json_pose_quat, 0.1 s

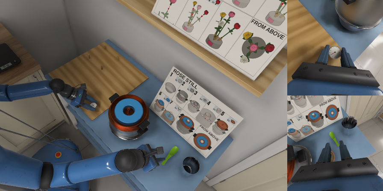R 612 -340 185, 69 1 -72, 1 -100 0, 30. L 436 89 63, 61 -34 -72, -49 -87 0, 38. Base. Camera 389 -522 1050, 28 47 -83, 90 -42 6
{"right": {"position": [0.612, -0.340, 0.185], "rotation": [0.002, -0.928, -0.004, -0.372], "gripper": 0.030}, "left": {"position": [0.436, 0.089, 0.063], "rotation": [0.094, 0.898, -0.233, 0.362], "gripper": 0.038}, "base": [0.000, 0.000, 0.000]}

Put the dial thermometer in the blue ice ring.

{"left": {"position": [0.436, 0.089, 0.068], "gripper": 0.001}}
